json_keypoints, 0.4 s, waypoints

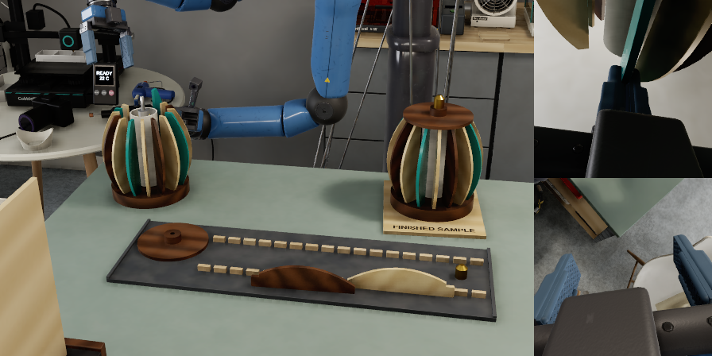R 599 199 1072, -17 50 -85, 61 73 31, 94. L 450 365 1003, 20 87 45, -97 23 0, 5. Base. Camera 117 1900 1593, 6 -90 -43, -100 -6 -2
{"right": {"points": [619.1, 138.5, 1173.3, 563.5, 157.6, 1054.1, 633.6, 240.4, 1089.3]}, "left": {"points": [425.3, 261.0, 948.6, 437.6, 367.9, 1003.0, 461.8, 362.3, 1003.0]}, "base": [0.0, 0.0, 0.000]}

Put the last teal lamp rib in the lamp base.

{"right": {"points": [619.4, 138.7, 1173.1, 563.9, 157.8, 1053.9, 634.0, 240.5, 1089.1]}, "left": {"points": [426.3, 262.5, 934.6, 440.7, 369.0, 989.0, 460.2, 364.5, 989.0]}, "base": [0.0, -0.1, 0.000]}
